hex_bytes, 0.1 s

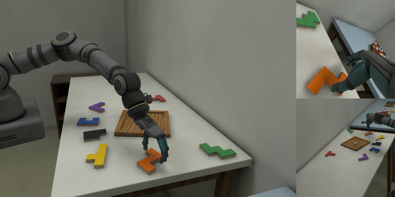R 19 362 518, 1 100 0, 65 -1 -76, 64, tips 13 1 105, 18 77 105, 3 77 105. Base. Camera 1188, 0 35 94, 100 0 0

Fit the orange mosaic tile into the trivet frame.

7F37FB7E980080080034D800800800800800800800800800800800800
